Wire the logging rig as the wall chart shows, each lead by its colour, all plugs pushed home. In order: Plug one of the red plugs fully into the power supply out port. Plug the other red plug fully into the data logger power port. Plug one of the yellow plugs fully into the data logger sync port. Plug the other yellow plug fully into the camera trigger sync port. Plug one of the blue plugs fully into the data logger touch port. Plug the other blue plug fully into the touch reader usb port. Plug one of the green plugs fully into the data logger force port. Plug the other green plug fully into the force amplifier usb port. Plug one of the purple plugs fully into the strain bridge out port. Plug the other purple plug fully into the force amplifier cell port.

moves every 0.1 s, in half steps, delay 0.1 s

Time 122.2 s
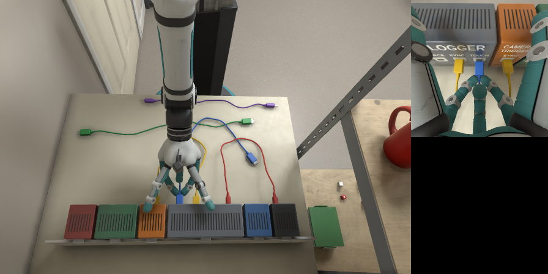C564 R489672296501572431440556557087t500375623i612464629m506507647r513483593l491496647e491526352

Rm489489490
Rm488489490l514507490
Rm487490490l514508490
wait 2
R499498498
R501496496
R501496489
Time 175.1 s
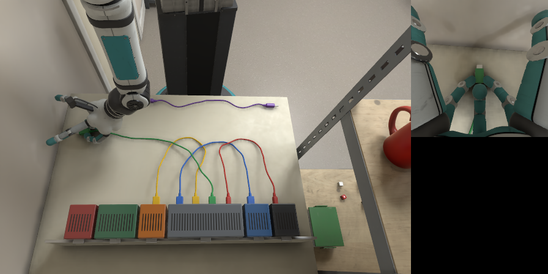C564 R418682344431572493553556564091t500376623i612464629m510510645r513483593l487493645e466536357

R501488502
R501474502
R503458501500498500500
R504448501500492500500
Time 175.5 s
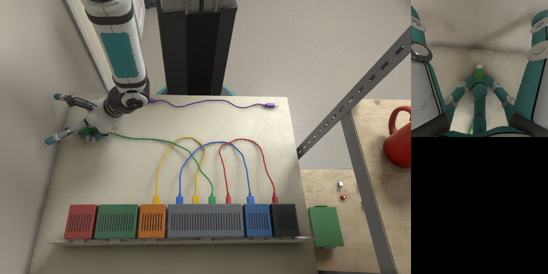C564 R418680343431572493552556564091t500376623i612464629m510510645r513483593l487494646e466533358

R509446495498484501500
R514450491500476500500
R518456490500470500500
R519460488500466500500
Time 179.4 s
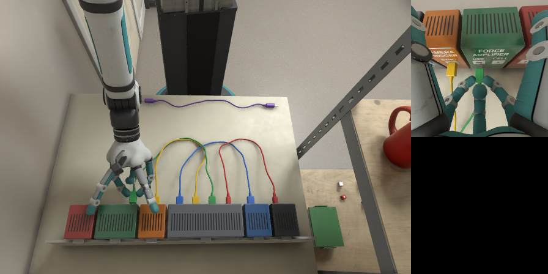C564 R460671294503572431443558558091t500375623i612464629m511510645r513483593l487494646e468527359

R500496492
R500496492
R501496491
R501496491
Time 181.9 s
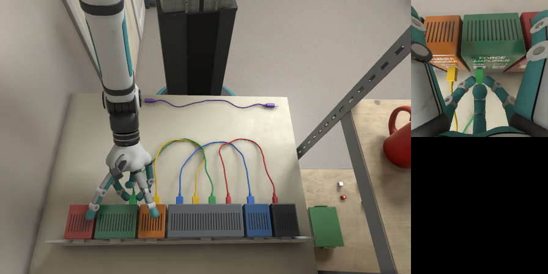C564 R460671292503572431443558558092t500375623i612464629m511512645r513483593l485494646e469527358

Rm503505500l494498500
Rm499500501l500500501
Rm497498501l502501501
hold
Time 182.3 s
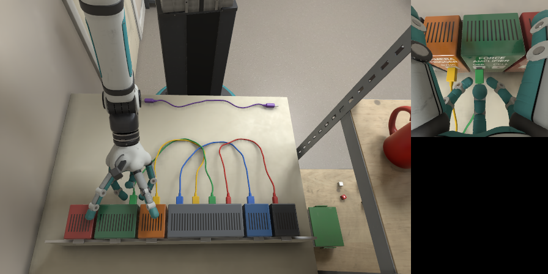C564 R460671292503572431443558558096t500375623i612464629m514517645r513483593l480493646e469527358

Rm498498501l502501500
hold
Rl501501500
Rm499500500
hold
R501498504
R501500510501500504500
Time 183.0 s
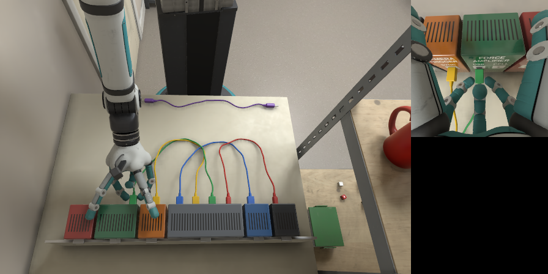C564 R460671292503572431443558558093t500375623i612464629m511515647r513483593l482494646e469527358

R502502518500500506500
R502504520
R501504516499498503500
R501502510
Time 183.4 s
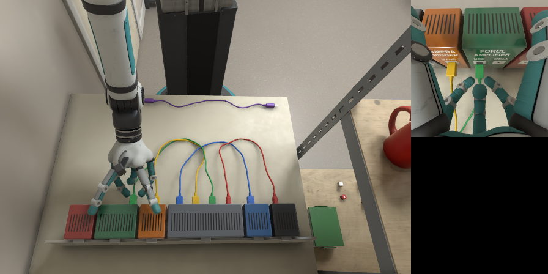C564 R460672294501572431441557558093t500375623i612464629m511515647r513483593l482495646e469527358

hold
hold
hold
Rm495494500l507502500
hold
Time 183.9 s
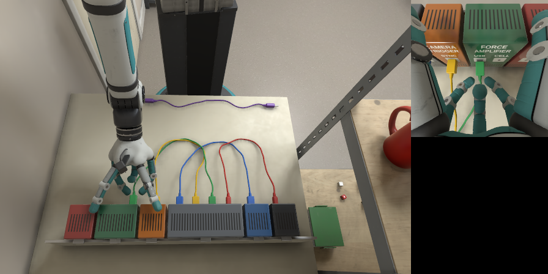C564 R460672295501572431441556557093t500375623i612464629m511515647r513483593l483495647e468527358

Rm495494499l507502499
Rm494492497l510503497
Rm496494497
Rm495493497l509503497
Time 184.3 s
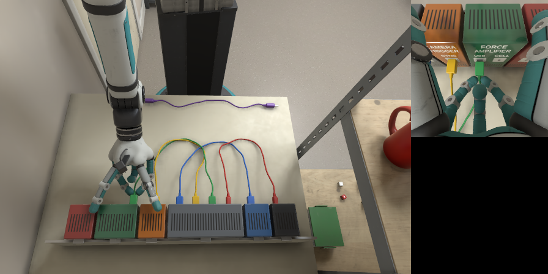C564 R460672295501572431441556557088t500375623i612464629m506508647r513483593l490497646e468527358

Rm493489493l511504494
Rm492489492l513505492
Rm490487490l515506490
Rm490488490l514507490
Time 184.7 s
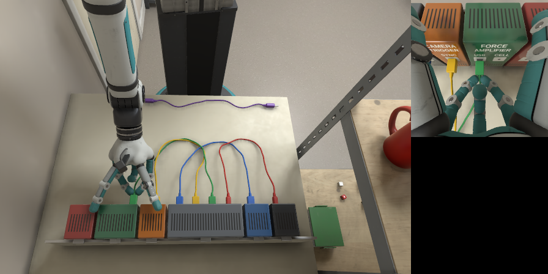C564 R460672296501572431441556558087t500375623i612464629m506507647r513483593l492496647e468527358

Rm489489490l514508490
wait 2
R499496498
R498496494
R498496488
R500496481
R499494477
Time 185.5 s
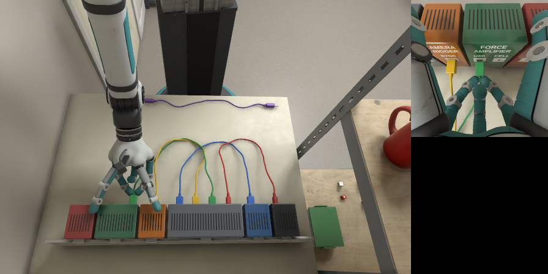C564 R460672295501573431441556558088t500375623i612464629m505509647r513483593l491499647e468527358

R499492475
R499490475m498487493l511497494
R500490475m498482491l517493491
R502494479l519494490
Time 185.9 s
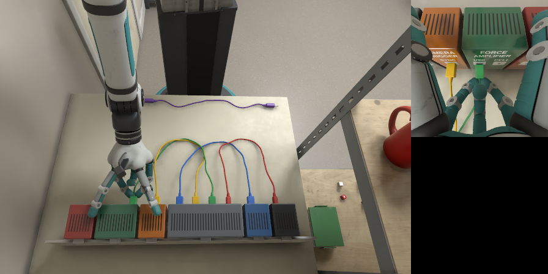C564 R460672293501573432441556558089t500375623i612464629m503512647r513483593l488501647e469527358

R500496481496500501500l519494490
R500496487l519494490
R500496494
R500496492
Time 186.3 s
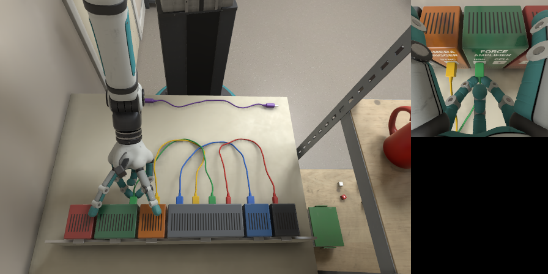C564 R460672294501573432441555559088t500375623i612464629m506508647r513483593l491496646e469527358

R499496490
hold
hold
Rm503504500l493498501
Rm504506501
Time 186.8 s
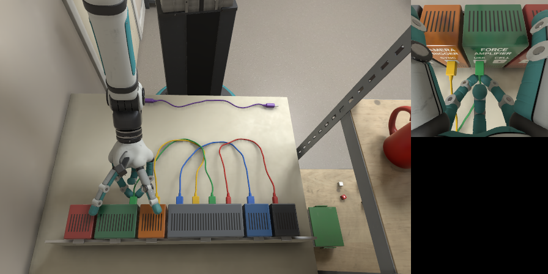C564 R460672294501573432441556558088t500375623i612464629m508506647r513483593l492494646e469527358

Rm505506501l493497501
Rm507505500l494494500
Rm508504500l494493500
Rm505505500l494495500
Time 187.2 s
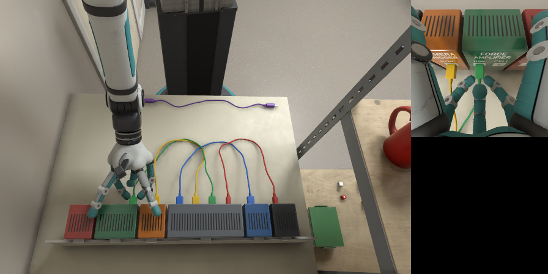C564 R460672292501572431441556558092t500375623i612464629m512512647r513483593l485492647e469528358

Rm500503501l496501501
Rm497501500l499504500
Rl500505500
Rm498500500
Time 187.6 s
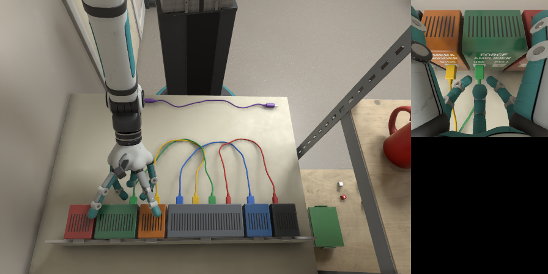C564 R460672292501572431441556558096t500375623i612464629m515516647r513483593l480490647e469528358

Rm498500500
hold
R501496502
R500488508l500501500
R501480516
R500470527498504501500
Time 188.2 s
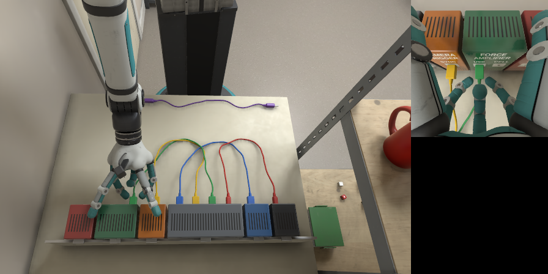C564 R460671293501572431441556558094t500376623i612464629m512516647r513483593l480493646e469527358

R502464539500510500500
R504466547500518500500
R510476551500526500500
R511482555500532500500
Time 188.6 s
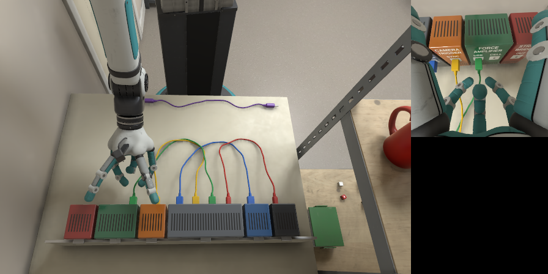C564 R460665299497572431444556561094t500376623i612464629m512516647r513483593l480494646e470519361

R511484555500534500500
R511486555501536502500
R512490557501536502500
R512494557500536500500
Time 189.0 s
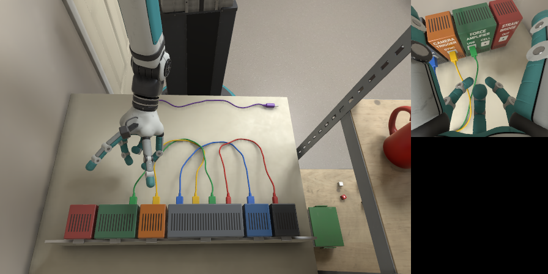C564 R461662311481572433460557572094t500376623i612464629m512516647r513483593l480494646e477514361

R512498557500536500500
R512500557501538502500
R514502557501538502500
R514504557500536500500
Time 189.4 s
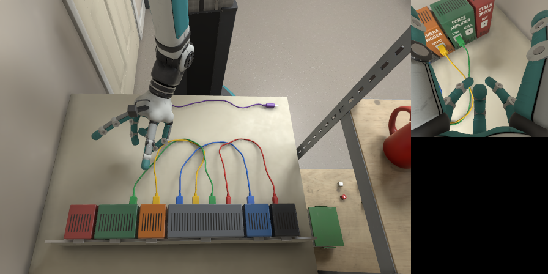C564 R464661325462572442484556581094t500376623i612464629m512516647r513483593l480494646e487514358

R513504555500536500500
R512504557500536500500
R512502557501536502500
R512502557501538502500
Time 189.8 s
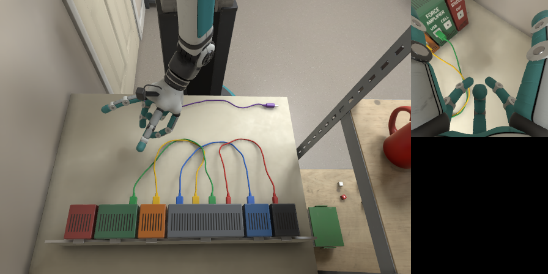C564 R466662337448572454506557582094t500376623i612464629m512516647r513483593l480494646e498515356

R513504555500538500500
R513504555502536499500
R511504555502536499500
R511506555500536500500
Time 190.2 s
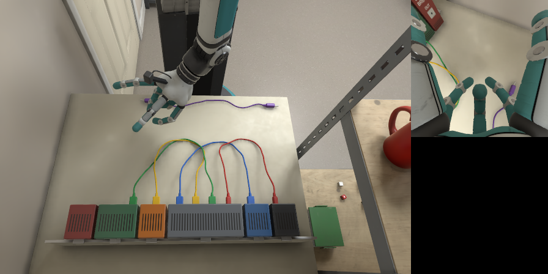C564 R469662349437572470528556578094t500376623i612464629m512516647r513483593l480494646e508516355

R511510553500536500500
R508516552502536499500
R507520550502536499500
R507522548500534500500
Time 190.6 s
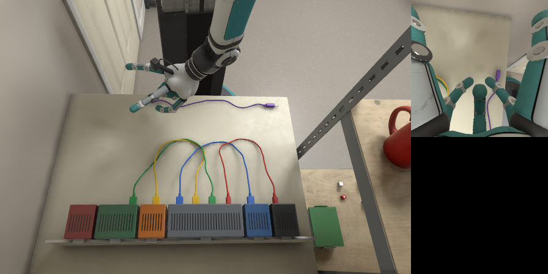C564 R471664360432572486545557569094t500376623i612464629m512516647r513483593l480494646e515519354

R508520544500532500500
R504516534502524499500
R503510522502516499500
R500504513
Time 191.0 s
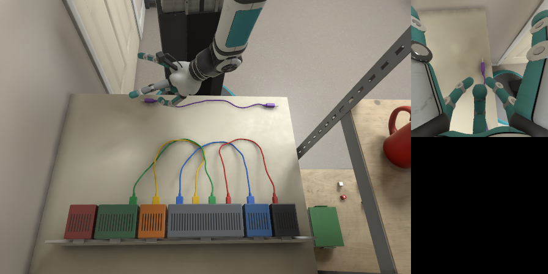C564 R473669371431572504562556555094t500376623i612464629m512516647r513483593l480494646e518523352

R499500504500502500500
hold
hold
hold
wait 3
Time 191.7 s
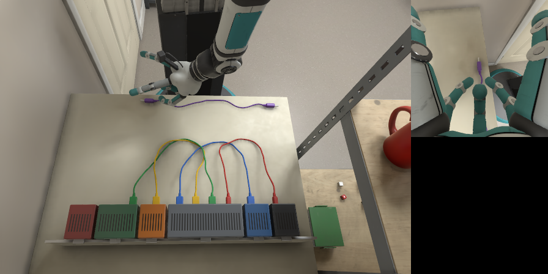C564 R473670372431572507563556553094t500376623i612464629m512516647r513483593l480494646e519524352

hold
R496500501
R494500502
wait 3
R490508503500502500500
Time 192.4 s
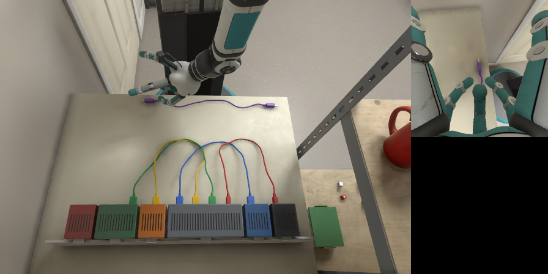C564 R472670372431572507563556553094t500376623i612464629m512516647r513483593l480494646e518524352

R478518505
R466528504500502500500
R458536505500502500500
R464538505499502498500
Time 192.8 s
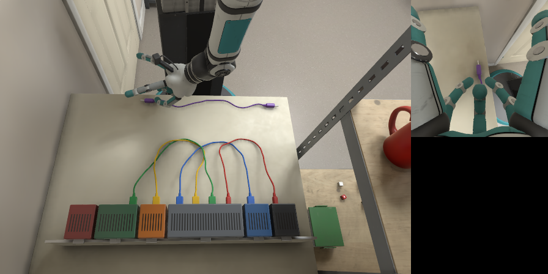C564 R468673373431572508564556552094t500376623i612464629m512516647r513483593l480494646e513528350

R476536503499502498500
R486526502
R492518502
hold
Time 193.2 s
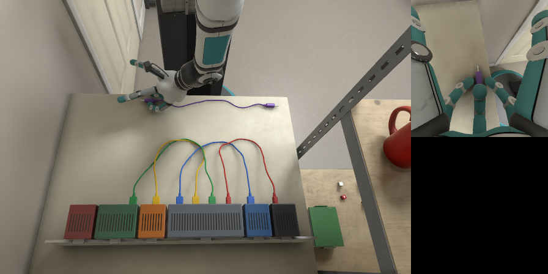C564 R463681373431572509565556551094t500376623i612464629m512516647r513483593l480494646e506536347

hold
hold
hold
Rm495494500l507502500
Rm493490496l511503497
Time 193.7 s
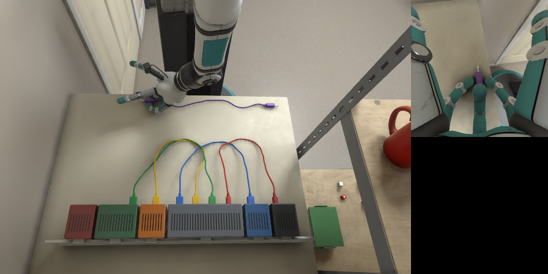C564 R462682373431572509565556551094t500376623i612464629m512516647r513483593l480494647e505537347

Rm492489495l512504496
Rm492488493l513504494
Rm490488491l514505492
Rl513506492
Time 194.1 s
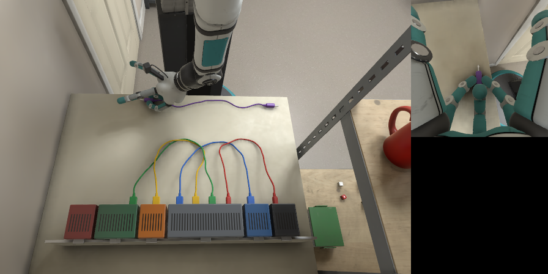C564 R462682373431572509565556551089t500376623i612464629m508508645r513483593l488494646e505537347

Rm489491491
Rl512508492
hold
Rm490492492
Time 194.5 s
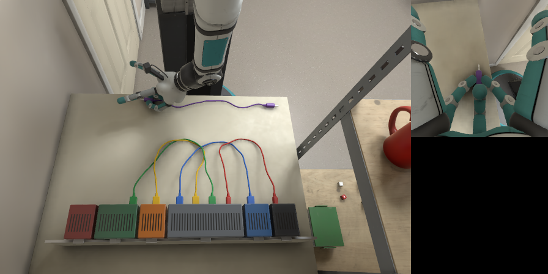C564 R462682373431572509565556551088t500376623i612464629m508507645r513483593l489494646e505537347

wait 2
R501488502
R499476503
R498458501500498500500
R494446495500492500500
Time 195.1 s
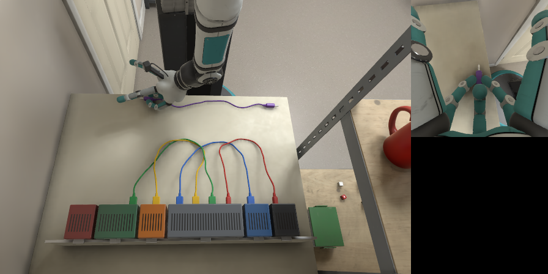C564 R463680373431572509565556551088t500376623i612464629m508507645r513483593l489494646e505535348

R493446490500482500500
R489454485500474500500
R487460479498468501500
R486464475498466501500
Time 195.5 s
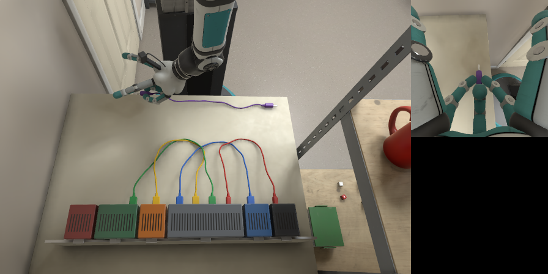C564 R461669371431572500559556559088t500376623i612464629m508507645r513483593l489494646e504524351

R485468471500464500500
R482472468501464502500
R477480459498464501500
R474490452498464501500
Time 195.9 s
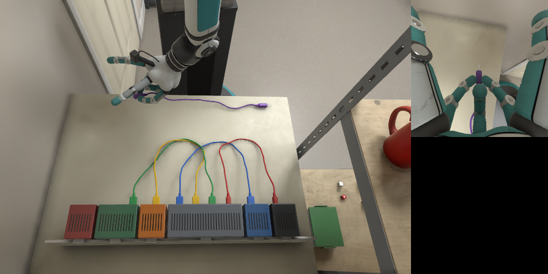C564 R458662364433572482541556572088t500376623i612464629m508507644r513483593l489494646e498517354

R472496444500462500500
R471500440500462500500
R469500441498464501500
R469500441497464499500
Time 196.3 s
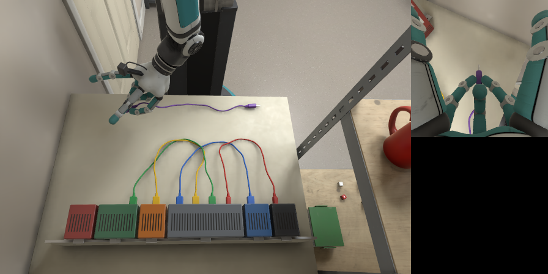C564 R453661353439572467522556580088t500376623i612464629m508507644r513483593l489494646e486515357

R468500439499464498500
R468500439500464500500
R469502441498462501500
R471502440497462499500
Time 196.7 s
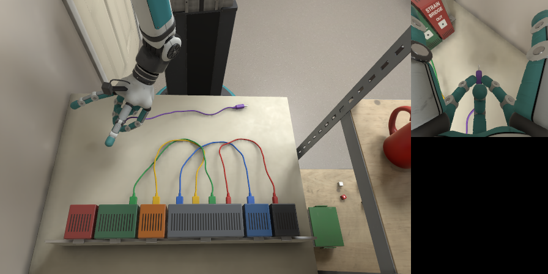C564 R447661339450572452500556583088t500376623i612464629m508507644r513483593l489494646e474515362

R470500438499464498500
R470500438499464498500
R471504442499464498500
R474508445499464498500
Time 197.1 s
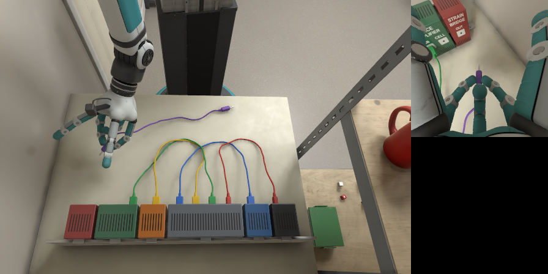C564 R440662322467572439475556579088t500376623i612464629m508507644r513483593l489494646e464515367

R479512448500464500500
R484516450500464500500
R487520452499466498500
R487520452497470499500
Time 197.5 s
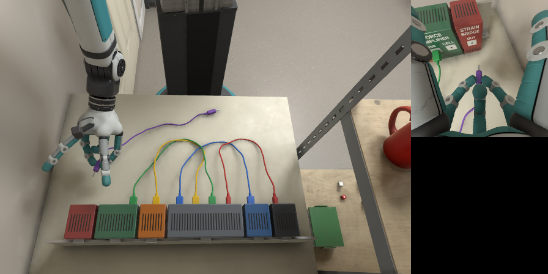C564 R436665310485572433455556570088t500376623i612464629m508507644r513483593l489494646e457520369

R491520457500478500500
R496516461500486500500
R501510470
R503506482
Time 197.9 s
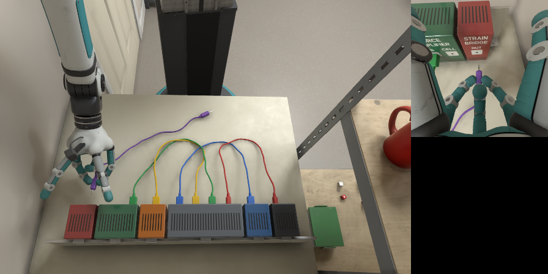C564 R434670300497572431444556561088t500376623i612464629m508507644r513483593l489494646e454527367

hold
hold
hold
R501498502
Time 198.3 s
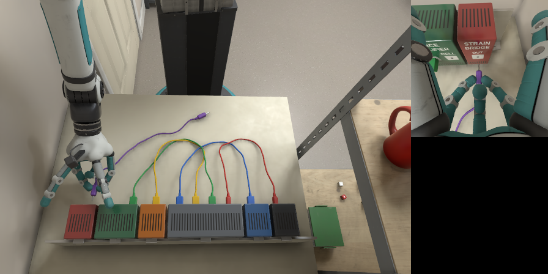C564 R434671298497572431443556560088t500376623i612464629m508507644r513483593l489494646e455529366

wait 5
R503496503
hold
hold
R503498501
hold
R502498499500498500500
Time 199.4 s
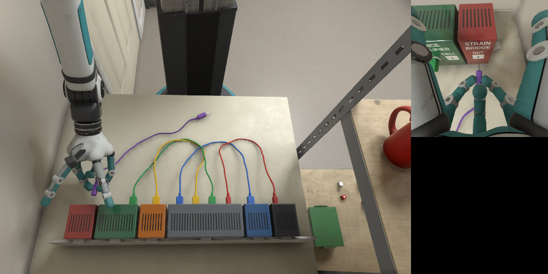C564 R435671298497572431443556560088t500376623i612464629m508507644r513483593l489494646e455529366

R500498492500494500500
R498498486500492500500
R499498484500494500500
R502496485
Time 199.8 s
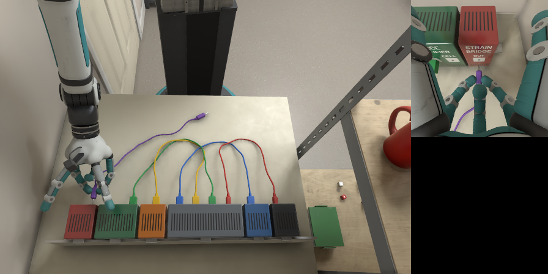C564 R434671295500572431441556558088t500376623i612464629m508507644r513483593l489494646e454529366

R503496489
R503496489
R502496487
R502496485
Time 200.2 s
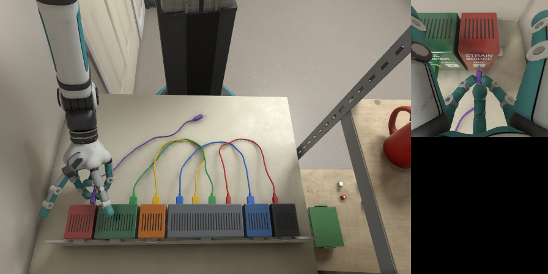C564 R434671292501572431441556558088t500376623i612464629m508508644r513483593l488494646e455530365

R500496485
R500496487
R501496491
R500496494
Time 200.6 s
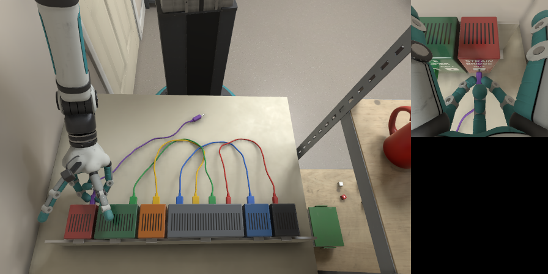C564 R435671290501573431441556558089t500376623i612464629m507509644r513483593l488496646e456531365

hold
hold
R500498500
R499498504
R499500504
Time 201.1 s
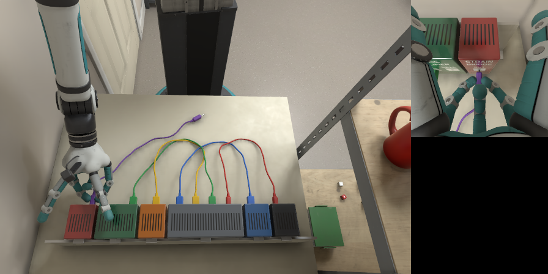C564 R435670290501572431441556558089t500376623i612464629m507509645r513483593l487495646e456530365

hold
hold
R501496502
Rm503504500l497499500
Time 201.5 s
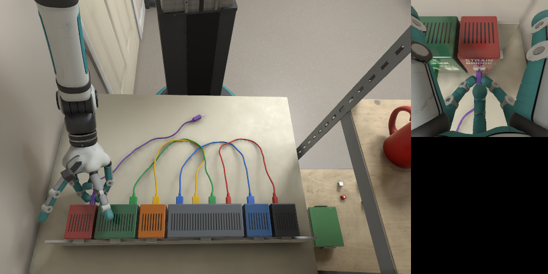C564 R434671290501572431441556558088t500376623i612464629m507509644r513483593l488495646e456531365

Rm504506500l496499500
Rm504506500l495498500
Rm504506500l496499500
Rm501502501l500500501
